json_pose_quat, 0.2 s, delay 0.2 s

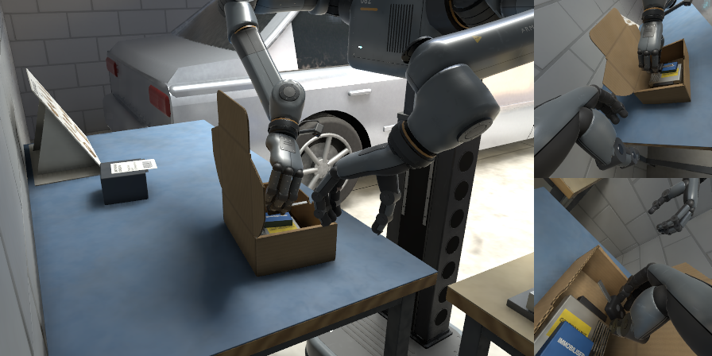R 505 113 902, 33 -6 -94, 34 94 5, 26, tips 17 22 124, 25 67 125, 6 62 124, -14 58 121. L 539 376 990, 4 -8 -100, -46 88 -9, 51, tips 17 -13 123, 27 -81 125, 6 -81 124, -16 -81 121. Base. Camera 976 830 1306, -49 -79 -38, -85 53 -1
{"right": {"position": [0.505, 0.113, 0.902], "rotation": [0.170, 0.175, 0.970, -0.002], "gripper": 0.026, "thumb": [0.017, 0.022, 0.124], "index": [0.025, 0.067, 0.125], "middle": [0.006, 0.062, 0.124], "ring": [-0.014, 0.058, 0.121]}, "left": {"position": [0.539, 0.376, 0.990], "rotation": [0.009, -0.238, 0.970, -0.045], "gripper": 0.051, "thumb": [0.017, -0.013, 0.123], "index": [0.027, -0.081, 0.125], "middle": [0.006, -0.081, 0.124], "ring": [-0.016, -0.081, 0.121]}, "base": [0.000, 0.000, 0.000]}

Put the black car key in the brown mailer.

{"right": {"position": [0.505, 0.112, 0.842], "rotation": [0.170, 0.174, 0.970, -0.002], "gripper": 0.011, "thumb": [0.019, 0.034, 0.122], "index": [0.024, 0.057, 0.123]}, "left": {"position": [0.540, 0.375, 0.990], "rotation": [0.009, -0.238, 0.970, -0.044], "gripper": 0.052, "index": [0.026, -0.081, 0.125], "ring": [-0.015, -0.081, 0.121]}}
